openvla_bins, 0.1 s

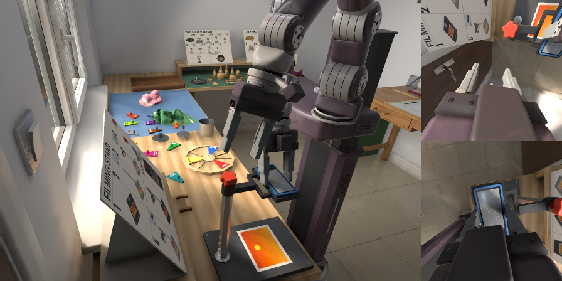R 167 95 704, 3 99 17, -95 8 -31, 58. L 61 15 546, -29 93 24, 93 22 30, 56. Base. Camera 688, 4 -88 -48

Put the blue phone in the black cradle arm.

128 127 127 128 128 128 129 128 128 128 128 128 128 152 128 128 128
